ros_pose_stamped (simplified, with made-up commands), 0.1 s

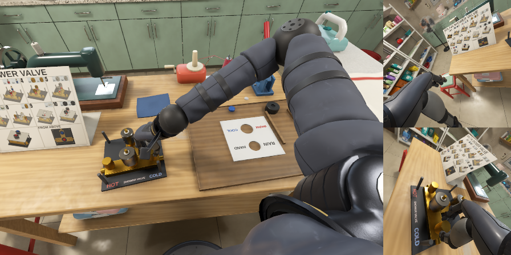R 468 -79 80, -1 0 -100, 84 54 -1, 22, tips 15 26 124, 24 62 126, 6 64 125, -10 40 64, -21 39 57. L 291 465 314, 0 0 -100, -98 -18 0, 96, tips 15 12 123, 21 -106 124, 4 -106 125, -13 -107 122, -28 -104 102. Base. Head -30 50. Camera 117 -39 593, 56 -32 -77, -50 -87 0
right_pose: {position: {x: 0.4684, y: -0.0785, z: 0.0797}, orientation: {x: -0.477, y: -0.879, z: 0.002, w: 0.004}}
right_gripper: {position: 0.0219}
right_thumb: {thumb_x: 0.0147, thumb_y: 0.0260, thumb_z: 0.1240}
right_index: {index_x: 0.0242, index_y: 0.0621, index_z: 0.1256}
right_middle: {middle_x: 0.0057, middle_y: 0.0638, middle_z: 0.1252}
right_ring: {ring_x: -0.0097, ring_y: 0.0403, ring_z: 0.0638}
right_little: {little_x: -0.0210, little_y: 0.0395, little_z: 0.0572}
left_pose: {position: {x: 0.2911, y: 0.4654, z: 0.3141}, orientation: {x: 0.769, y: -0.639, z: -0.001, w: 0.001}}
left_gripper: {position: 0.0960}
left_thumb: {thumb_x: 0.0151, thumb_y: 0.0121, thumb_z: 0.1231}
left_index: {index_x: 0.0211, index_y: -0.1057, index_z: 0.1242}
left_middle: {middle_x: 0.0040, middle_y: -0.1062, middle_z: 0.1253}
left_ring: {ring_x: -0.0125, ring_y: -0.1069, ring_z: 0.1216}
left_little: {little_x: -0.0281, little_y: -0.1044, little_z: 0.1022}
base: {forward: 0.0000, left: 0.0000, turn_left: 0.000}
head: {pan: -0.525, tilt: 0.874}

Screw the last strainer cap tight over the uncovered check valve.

right_pose: {position: {x: 0.4698, y: -0.0783, z: 0.0797}, orientation: {x: -0.647, y: -0.763, z: 0.001, w: 0.000}}
right_gripper: {position: 0.0062}
right_thumb: {thumb_x: 0.0187, thumb_y: 0.0595, thumb_z: 0.1105}
right_index: {index_x: 0.0202, index_y: 0.0421, index_z: 0.1176}
right_middle: {middle_x: 0.0058, middle_y: 0.0461, middle_z: 0.1163}
right_ring: {ring_x: -0.0097, ring_y: 0.0403, ring_z: 0.0609}
right_little: {little_x: -0.0206, little_y: 0.0394, little_z: 0.0561}
left_pose: {position: {x: 0.2912, y: 0.4658, z: 0.3137}, orientation: {x: 0.769, y: -0.639, z: -0.001, w: 0.001}}
left_thumb: {thumb_x: 0.0150, thumb_y: 0.0120, thumb_z: 0.1231}
base: {forward: 0.0000, left: 0.0000, turn_left: -0.001}
